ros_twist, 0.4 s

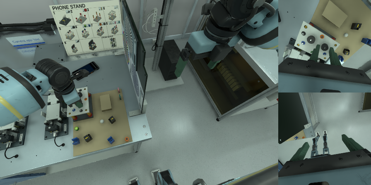R 393 -179 348, 0 0 -100, 0 -100 0, 110. L 510 247 120, 0 0 -100, -96 -28 0, 32. Base. Camera 195 80 655, 46 -18 -87, -30 -95 4

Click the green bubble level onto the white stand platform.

right_twist: {linear: {x: 0.000, y: 0.000, z: 0.000}, angular: {x: 0.00, y: 0.00, z: 0.00}}
right_gripper: {position: 0.110}
left_twist: {linear: {x: 0.001, y: 0.001, z: -0.023}, angular: {x: 0.00, y: 0.00, z: 0.00}}
left_gripper: {position: 0.032}
cmd_vel: {linear: {x: 0.000, y: 0.000}, angular: {z: 0.000}}
